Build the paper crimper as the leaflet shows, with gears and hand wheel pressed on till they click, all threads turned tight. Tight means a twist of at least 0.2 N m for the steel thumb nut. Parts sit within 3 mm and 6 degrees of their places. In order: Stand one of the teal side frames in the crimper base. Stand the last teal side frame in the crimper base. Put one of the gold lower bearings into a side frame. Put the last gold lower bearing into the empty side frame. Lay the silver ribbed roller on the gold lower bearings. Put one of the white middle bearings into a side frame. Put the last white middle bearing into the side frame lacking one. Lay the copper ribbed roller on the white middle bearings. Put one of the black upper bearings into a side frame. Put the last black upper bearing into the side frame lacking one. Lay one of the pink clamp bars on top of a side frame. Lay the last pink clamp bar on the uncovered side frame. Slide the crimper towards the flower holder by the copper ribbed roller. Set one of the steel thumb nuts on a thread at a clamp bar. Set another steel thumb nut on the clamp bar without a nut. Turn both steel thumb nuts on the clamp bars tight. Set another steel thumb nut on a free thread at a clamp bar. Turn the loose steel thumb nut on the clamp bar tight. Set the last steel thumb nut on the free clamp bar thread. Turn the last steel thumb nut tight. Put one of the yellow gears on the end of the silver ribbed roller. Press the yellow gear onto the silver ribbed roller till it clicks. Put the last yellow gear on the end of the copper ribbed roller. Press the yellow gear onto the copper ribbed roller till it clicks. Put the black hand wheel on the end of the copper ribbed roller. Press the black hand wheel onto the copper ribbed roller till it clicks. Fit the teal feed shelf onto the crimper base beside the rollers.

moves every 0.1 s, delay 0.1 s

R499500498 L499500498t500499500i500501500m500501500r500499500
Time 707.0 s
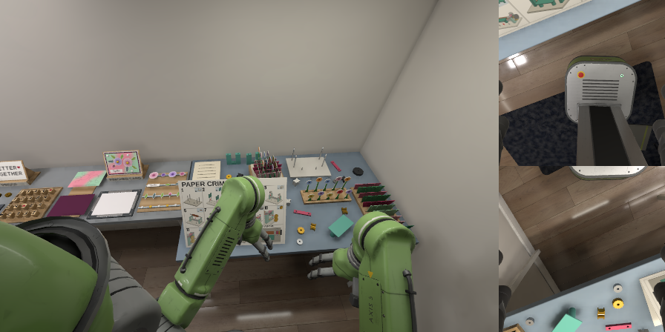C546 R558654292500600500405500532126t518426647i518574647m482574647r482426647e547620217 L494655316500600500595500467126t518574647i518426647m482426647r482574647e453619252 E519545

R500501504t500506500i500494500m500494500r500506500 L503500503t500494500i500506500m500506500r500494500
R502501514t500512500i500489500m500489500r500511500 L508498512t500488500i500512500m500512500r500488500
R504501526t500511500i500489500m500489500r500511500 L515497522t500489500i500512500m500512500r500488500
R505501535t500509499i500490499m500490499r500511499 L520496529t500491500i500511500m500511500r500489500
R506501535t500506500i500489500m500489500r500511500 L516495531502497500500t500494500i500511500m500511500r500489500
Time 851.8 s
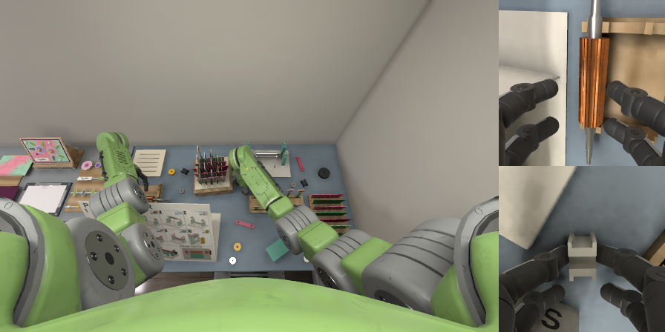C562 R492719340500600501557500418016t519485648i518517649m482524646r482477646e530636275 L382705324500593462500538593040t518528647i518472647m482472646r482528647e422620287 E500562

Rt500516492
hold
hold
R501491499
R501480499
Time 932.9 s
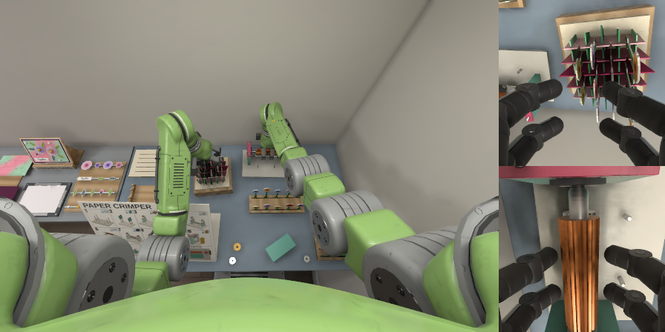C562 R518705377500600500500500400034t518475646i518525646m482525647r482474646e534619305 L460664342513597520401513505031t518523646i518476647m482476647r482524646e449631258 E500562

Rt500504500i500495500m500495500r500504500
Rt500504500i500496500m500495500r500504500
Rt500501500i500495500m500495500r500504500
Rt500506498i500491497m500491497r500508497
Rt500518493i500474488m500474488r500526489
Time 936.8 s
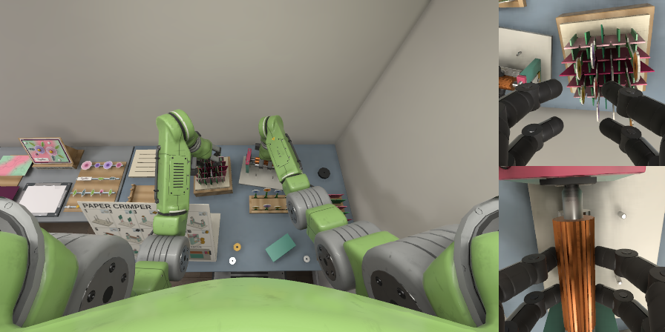C562 R517705362500600501483501401022t518477646i518515645m482515645r482478646e536631287 L460664342513597520401513505031t518523646i518476647m482476647r482524646e449631257 E500562

Ri500461474r500545473
hold
R500499499500500500500 L500497499
hold
hold
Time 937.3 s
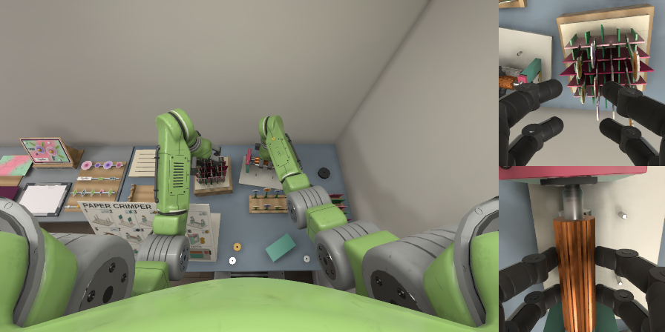C562 R517705363500600501484501401022t518477646i518515645m482516645r482478646e536631288 L461663342513597520401513505031t518523646i518476647m482476647r482524646e449631258 E500562

hold
Rt500531486i500464478m500463478r500542477 L496503492500507500500t500502501i500499500m500499500r500501501
Rt500515495i500482492m500482492r500521492 L491507485499515500500i500498500m500498500r500502501
Rt500499500i500499500m500499500r500500501 L481511475499526499500t500502500r500502500
R500497498i500501500m500501500r500499500 L471514469499536498500
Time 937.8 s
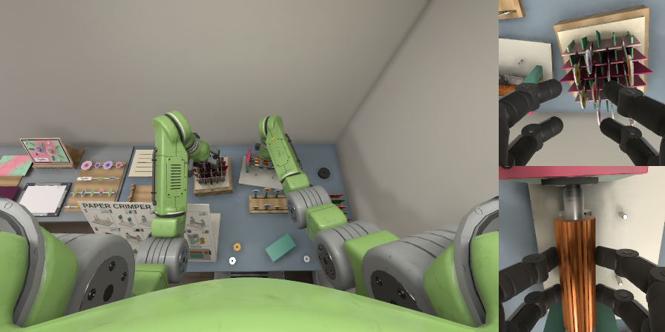C562 R517705363500600501484501401022t518477646i518516645m482516645r482478646e536631288 L459664340515597518402513515033t518525647i518475647m482475647r482525647e449631256 E500562

R499488495499502500500t500498500r500499500 L464517469500542497500
R498480493t500499499i500501499m500501499r500499499 L461517474501546496500
R499475493499502500500t500498499i500503500m500503500r500498499 L460517482503548496500
R501474497500504500500t500496500i500509501m500509501 L461517489504548496500
R508478501499517501500t500498500i500509501m500509501 L464518496504548497500
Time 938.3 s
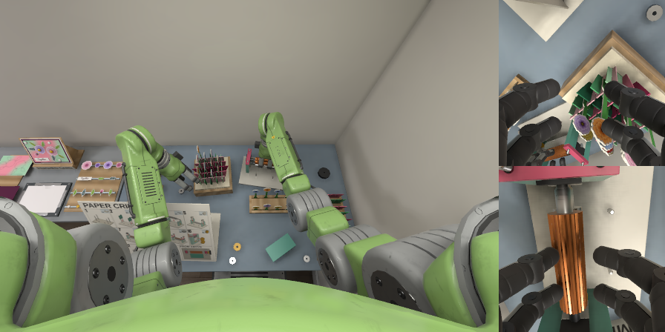C562 R516697361500600501481501402030t518473646i518519645m482519645r482474646e537631286 L439674326531595500447517583036t518526646i518474647m482474647r482526647e445625255 E500562

R515486502499531503500t500500501m500507501 L467519501504549497500
R521490503498541504500i500504501 L471521504504548497500
R525491502497545504500 L475523506504548496500
R527491501497547504500m500501500 L481525508504548496500
R528493499497547504500i500501500 L485527509503548496500
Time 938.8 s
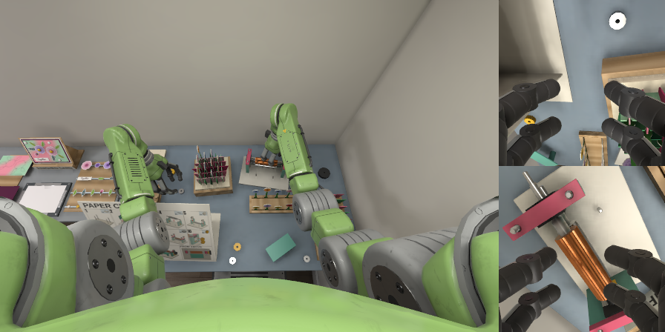C562 R526690362494600500426495433039t518472647i518527647m482527646r482472646e542631286 L423685326529593479532512594036t518526646i518474647m482474647r482526647e436619272 E500562

R528494499496547503500 L491531509501547495500
R528496498495547502500 L496533509499546495500
R528499497494548501500 L501533507498542494500
R529502496494548501500e506500501 L505532505498536494500e502506527
R528504495494547500500e506498501 L507527502498527494500e503508520
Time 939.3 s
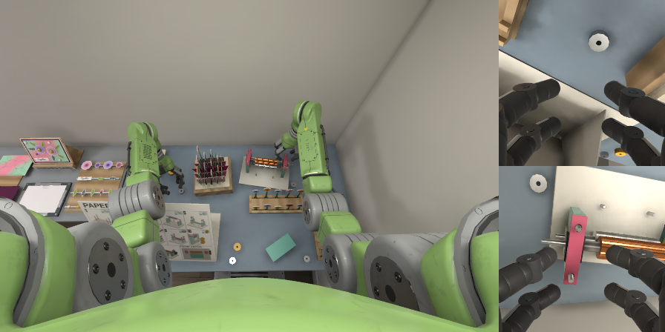C562 R539688362489599499401489506040t518472647i518528646m482528646r482472646e547632285 L419701330515590460588506547036t518526646i518474647m482474647r482526647e434617287 E500562

R527507492495547498500e505498499 L507522499499519495500e502505515
R526510489495547496500 L504517499500510497500
R526513488496547495500 L502514498
R524520485496547494500 L500507499
R522524484497546493500
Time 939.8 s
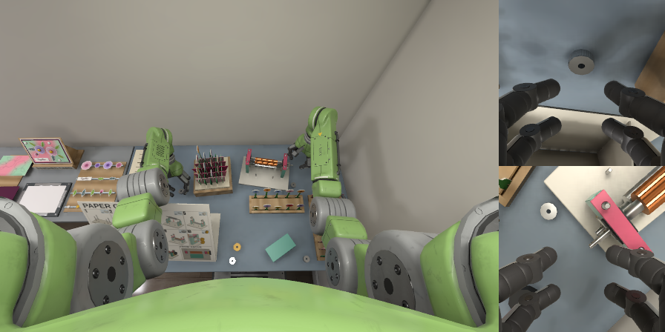C562 R553693358492600499441496580040t518472647i518528646m482528646r482472646e551633281 L421712331509588453598499518036t518526646i518474647m482474647r482526647e434620295 E500562

R517526482498543493500
R514527482499539493500
R510527483500532493500
R506523485501525494500e498511488 Le500499501
R503517489501518496500
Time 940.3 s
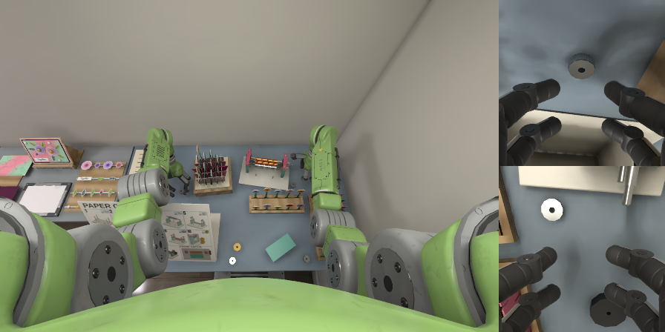C562 R562708349504600497515503599040t518472647i518528646m482528646r482472646e551640273 L421713331509588454598500518036t518526646i518474647m482474647r482526647e434620295 E500562

R502510493501512497500
R501504497
hold
hold
hold
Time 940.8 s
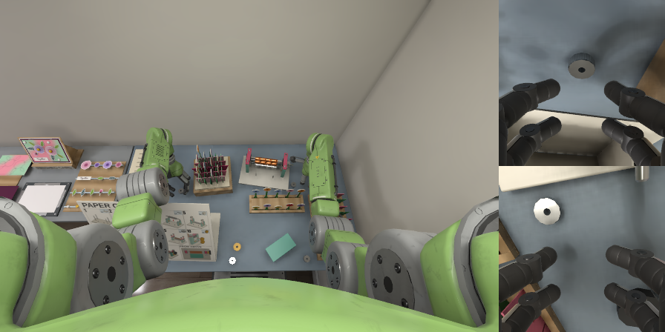C562 R563712346507600497529501596040t518472647i518528646m482528646r482472646e550640272 L421712331509588454598500518036t518526646i518474647m482474647r482526647e434619295 E500562

hold
hold
R500500499 L500500499
R500500499500501500500 L500501499
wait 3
L501506498500498500500
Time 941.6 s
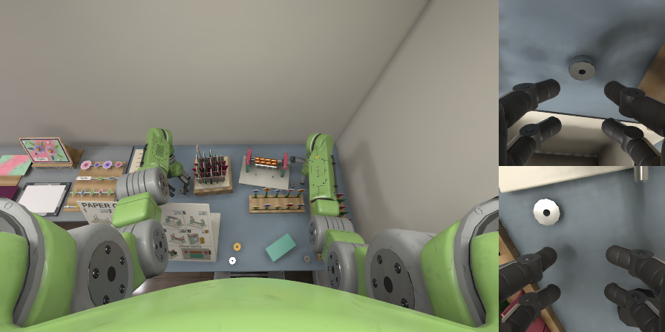C562 R563712346507600497530501595040t518472647i518528646m482528646r482472646e550640272 L420713331509588454598500518036t518526646i518474647m482474647r482526647e434619295 E500562

L501512497500495501500
L500513498
L500511499
hold
R500500499 L500501499
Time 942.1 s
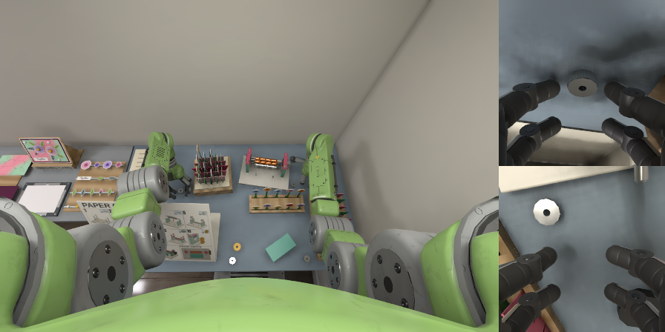C562 R563712346507600497530501595040t518472647i518528646m482528646r482472646e550640272 L421718331510588454597501523036t518526646i518474647m482474647r482526647e433621297 E500562

hold
hold
Lt500498500i500503500m500503500r500497500
L500499498t500495500i500505500m500505500r500495500
Lm500505500
Lt500495500i500505500m500505500r500495500
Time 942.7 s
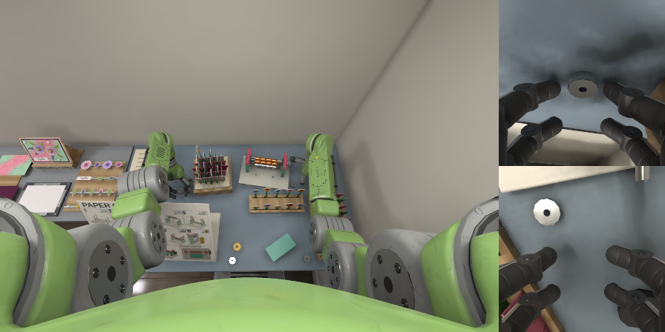C562 R563712346507600497530501595040t518472647i518528646m482528646r482472646e550640272 L420718331510588454597501523030t518523646i518477647m482477647r482523647e433621297 E500562

Lt500495500i500505500m500505500r500495500
Lt500495500i500505500m500505500r500495500
Lt500495500i500505500m500505500r500495500
Lt500501500i500501500m500505500r500495500
Lm500505500r500495500
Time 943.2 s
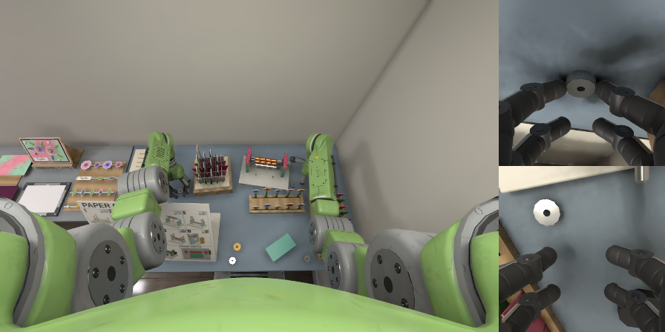C562 R563712346507600497530501595040t518472647i518528646m482528646r482472646e550640272 L420718331510588454597501523022t518518647i518480647m482483647r482517647e433621297 E500562

Li500500499m500505500r500495500
Lm500506500r500495500
Lm500506500r500495500
Lm500506500r500495500
Lm500505500r500495500
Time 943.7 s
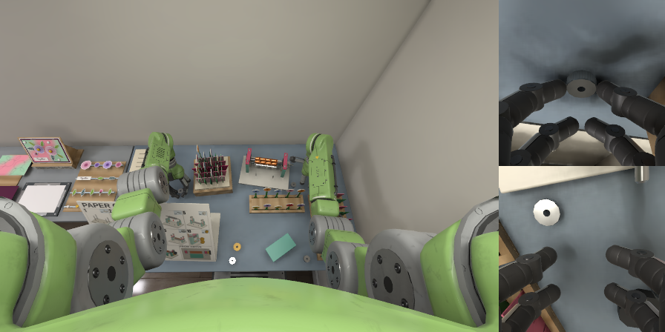C562 R563712346507600497530501595040t518472647i518528646m482528646r482472646e550640272 L420718330510588454597501523024t518519647i518479647m482491647r482510647e433621297 E500562

R500499499 Lt500498500i500503500m500503499r500498499
Lt500494498i500508498m500508496r500493496
Lm500507496
Lr500493497
Li500507498
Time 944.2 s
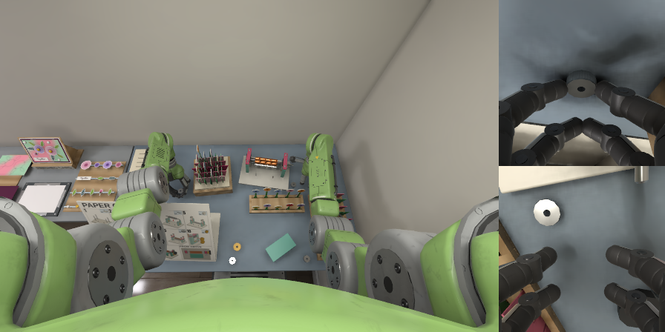C562 R563712346507600497530501595040t518472647i518528646m482528646r482472646e550640272 L420718330510588454597501523021t518518646i518480646m482495646r482507646e433621297 E500562

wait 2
R493499498500500502500t500502500i500498500m500498500r500502500 L501490499
R485499497499499503500t500505499i500494499m500494499r500506499 L500481499500499500500
R482502492500499501500t500501500i500498500m500499500r500501500 L499476497501497501500
R482506487 L497475494501493503500t500494499i500509498m500508497r500492497
R487507486501500499500 L494468488503484506500t500493498i500510497m500509496r500491496
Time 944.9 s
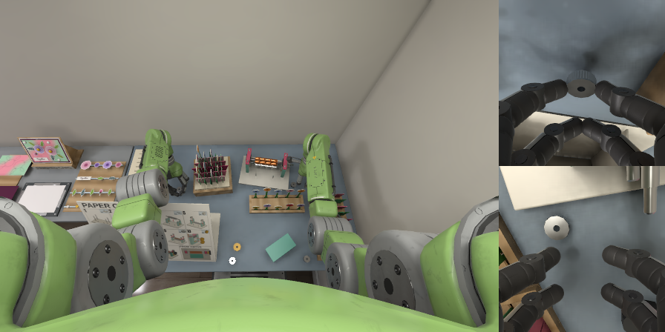C562 R557713344505600497529502596034t518475647i518525646m482525646r482475646e549641268 L420711330510589456597501526021t518518646i518480646m482495646r482507646e434619290 E500562

R492504489502500499500 L493460483505474508500t500492497i500512496m500511495r500489495
L502454483506464510500t500491496i500513495m500512494r500488494
R499500497 L514451486506458511500t500490496i500515494m500514493r500487493
L527454493505455511500r500486493
Re500499501 L536458499504454510500r500486494e517506467
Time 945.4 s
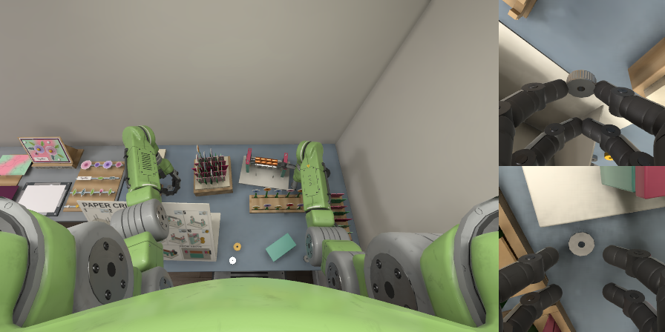C562 R554714341506600498529500596036t518474647i518525646m482526646r482474646e548642266 L422688324515595474565510575020t518517646i518481646m482495646r482506646e441619267 E500562

Re500498501 L544463505505454509500e516510472
L548468509505454508500
L551472512505454506500
L553474515506453505500
L554477518507453504500
